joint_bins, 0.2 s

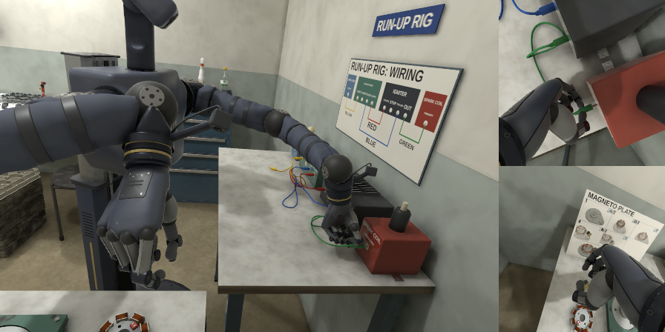R joints 94 87 -76 134 -117 113 -59, 400 -430 219, 25 5 -97, 18 -98 0, 11, tips 17 28 106, 17 66 107, 6 43 74, -10 40 66, -21 39 59. L joints 82 6 -90 59 -110 75 1, 691 -10 44, 56 -48 -67, 28 -65 71, 1, tips 17 -35 106, 20 -56 108, 7 -45 63, -10 -43 56, -22 -42 51. Torso joints 672. Base. Camera 561 -677 494, -24 89 -38, 95 30 11

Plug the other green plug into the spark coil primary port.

128 128 128 128 128 128 128 30 128 128 128 128 128 128 128 128 128 128 128 128 128 128 128 128 128 128 128 128 128 128 0 128 126 126 128 130 127 128 128 128 128 128 128 128 128 128 128 128 128 128
